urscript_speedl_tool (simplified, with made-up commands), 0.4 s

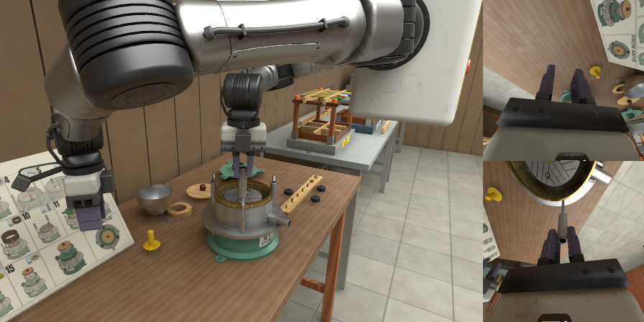R 6 259 665, 0 100 0, 100 0 -2, 16. L -287 316 546, 0 100 0, -24 0 97, 30. Base. Camera 505, 0 34 94, 100 -1 0

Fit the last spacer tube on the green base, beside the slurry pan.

right: speedl(in_tool([0.000, 0.000, 0.014, 0.00, 0.00, 0.00]), a=5)
right: rq_move(255)
left: speedl(in_tool([0.000, 0.000, 0.000, 0.00, 0.00, 0.00]), a=5)
left: rq_move(175)
set_base([0.000, 0.000, 0.000])
